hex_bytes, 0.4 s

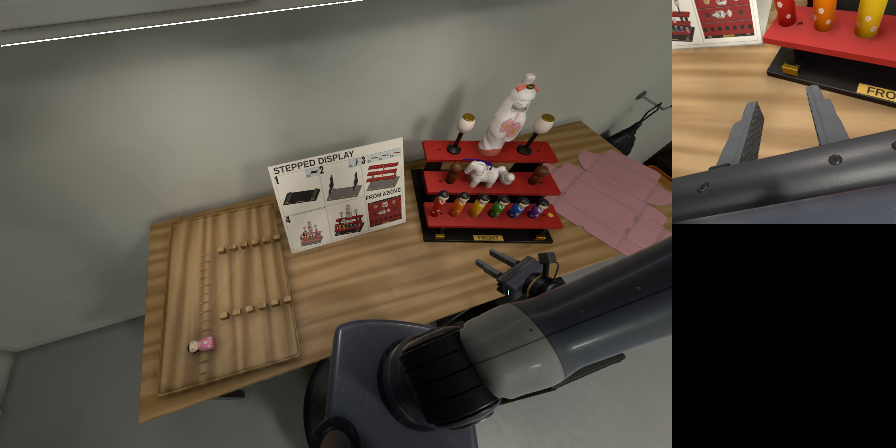R 419 685 330, -41 48 77, 85 -11 52, 42. Base. Head 6 57. Camera 825, 0 84 54, 100 0 0

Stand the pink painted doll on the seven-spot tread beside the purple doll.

9DD3AE902A9661D6E99E0800800800800800
